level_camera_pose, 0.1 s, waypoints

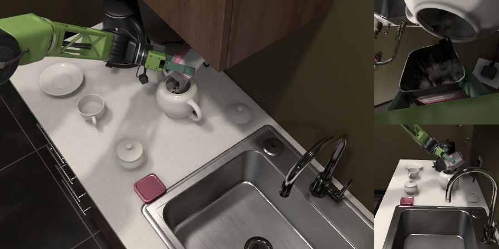R 21 1044 944, 96 28 -9, -9 55 83, 73. Camera 1225, 1 82 58, 100 -1 0
R505761486596528491491555583073

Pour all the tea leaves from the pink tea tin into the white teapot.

R505761485596526492492554584054
